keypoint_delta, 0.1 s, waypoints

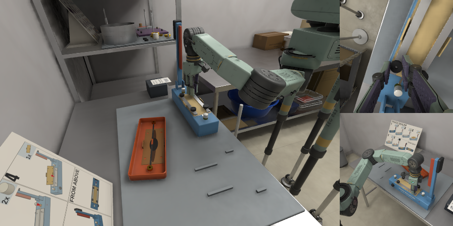R 91 373 758, 0 100 0, -77 0 -63, 22. Base. Camera 1281, -3 55 84, 100 6 0

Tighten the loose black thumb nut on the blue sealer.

R499500500483500485518500513 B500500500
